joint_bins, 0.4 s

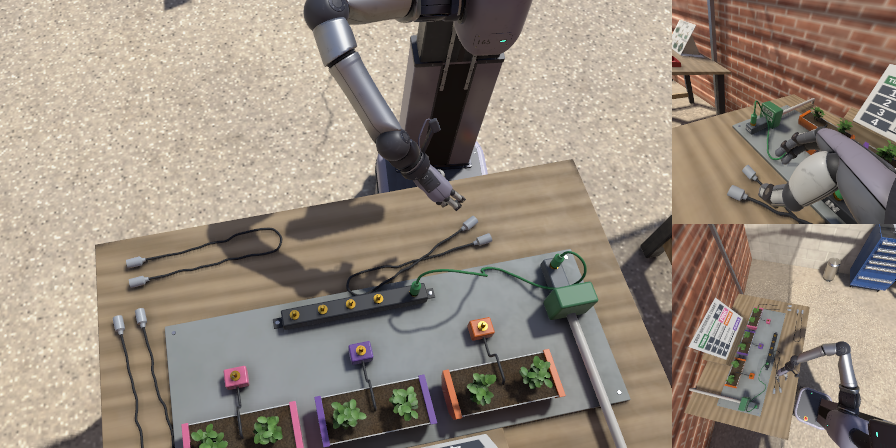R joints 138 58 22 111 -20 -24 -23, 469 -135 1024, -23 50 -84, 91 42 0, 36, tips 12 15 105, 20 64 105, 6 64 106, -8 34 55. Torso joints 832. Base. Camera 1142 -434 2263, -44 3 -90, 7 100 0

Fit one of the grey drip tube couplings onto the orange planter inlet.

128 131 128 126 128 125 126 114 128 128 128 128 128 128 128 128 128 128 128 128 128 131 166 136
